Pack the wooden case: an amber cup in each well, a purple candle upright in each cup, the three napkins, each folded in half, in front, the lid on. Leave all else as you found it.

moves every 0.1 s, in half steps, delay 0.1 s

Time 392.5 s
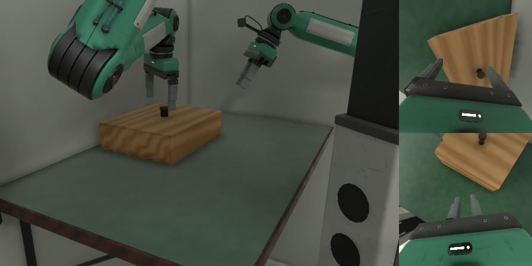C518 R532544505451587490479500598024e648519503 L473553490494599513445486582109e454511391

L496496428505532509500e461450425
L496496428505532509500e463446427
L496496428505532509500e463438427
L499496428506532510500e463430431
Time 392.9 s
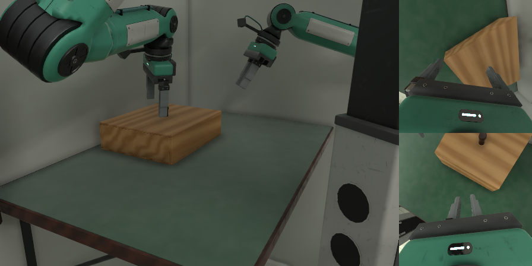C518 R532544504451587490479500598024e648519503 L472552474491598519467479592109e446499374

L499496428505532511500
L498496427503530510500
L497496429505530509500
L498496438505528509500
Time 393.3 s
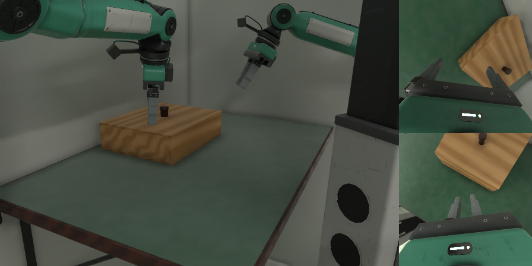C518 R531544504451587490479500598024e648519503 L471552459489596525491474596109e438482361

L499498452504520507500
L500498469502512503500
L501498486499506503500
hold
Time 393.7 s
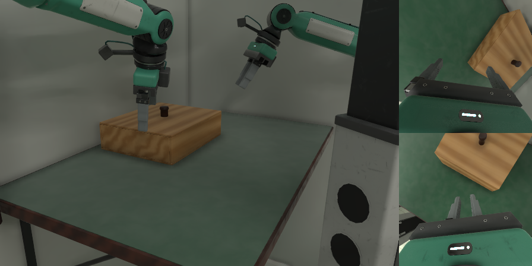C518 R531544504451587490479500598024e648519503 L471552450489595529506472596109e434472357

L502498499500500500500
hold
hold
R502500499500500500540
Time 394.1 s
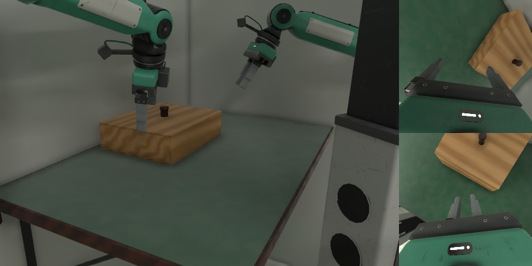C518 R531544505451587490479500598024e648519503 L470551450488595529506472596109e434471357

R502500499500500500540
R502498499500500500540
R504498500500500500540
R504498500500500500540
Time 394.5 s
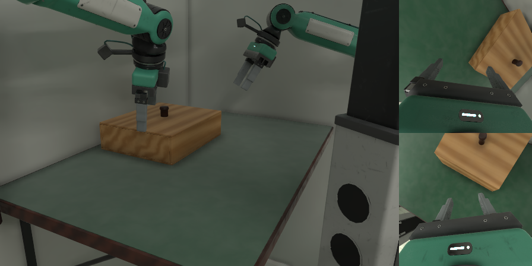C518 R531544505451587490479500598077e648519503 L470551450488595529506472596109e434471357

R502498499500500500523
R502498499
hold
hold
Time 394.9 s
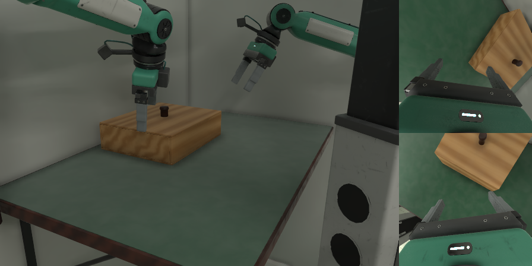C518 R531544505452587490479500598110e648519503 L470551450488595529506472596109e434471357

hold
hold
hold
hold
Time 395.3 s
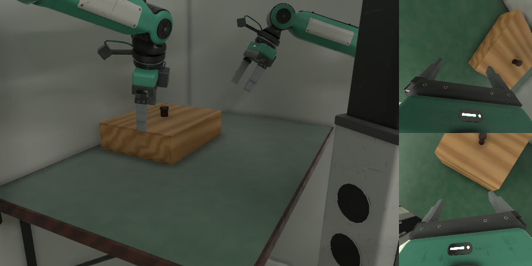C518 R531544505451587490479500598110e648519503 L470551450488595529506472596109e434471357

hold
hold
hold
hold
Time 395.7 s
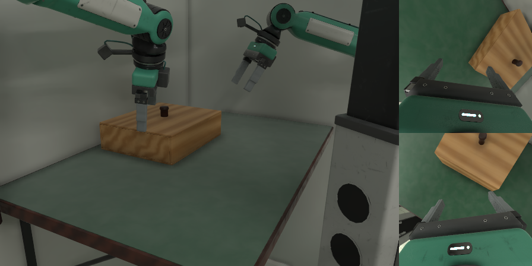C518 R531544505451587490479500598110e648519503 L470551450488595529506472596109e434471357

done
